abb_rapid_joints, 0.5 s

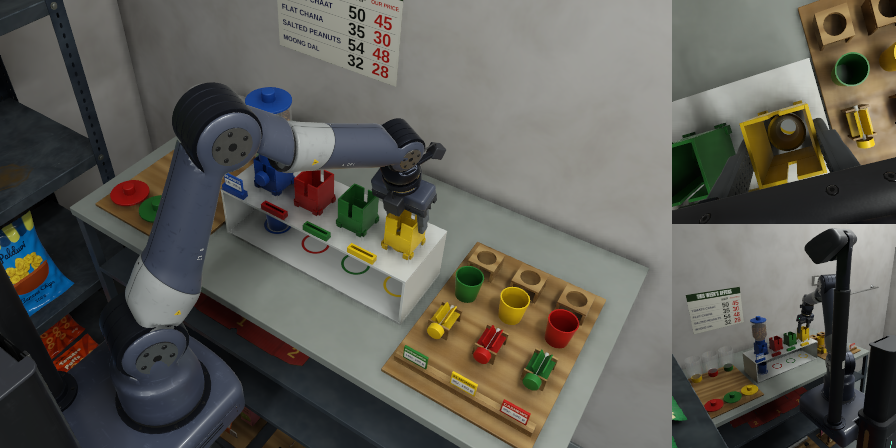R joints 23 32 78 7 55 -27, 556 -185 203, 27 0 -96, 1 -100 0, 59. Torso joints 541. Base. Camera -264 -594 1053, 59 42 -69, 58 -81 1
MoveAbsJ [23.1,31.8,78.3,7.4,55.4,-27.0], vmax, fine, tool0;
g_MoveTo 59.2;
Set_torso [541.1];
Set_base [0.0,0.0,0.0];

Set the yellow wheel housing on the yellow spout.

MoveAbsJ [23.1,32.5,79.3,7.6,53.7,-27.3], vmax, fine, tool0;
g_MoveTo 53.2;
Set_base [0.0,-0.1,0.0];
